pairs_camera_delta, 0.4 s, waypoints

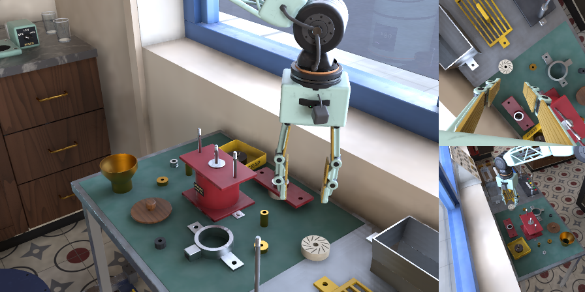R 174 85 961, 1 86 50, -99 -7 14, 70. Base. Camera 677, -2 -87 -49

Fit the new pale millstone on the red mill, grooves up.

position x=+23 y=+78 z=-13 rotation rx=-0.6 ry=-8.0 rz=-5.6 | base forward=+0 left=+0 turn_left=+0.0
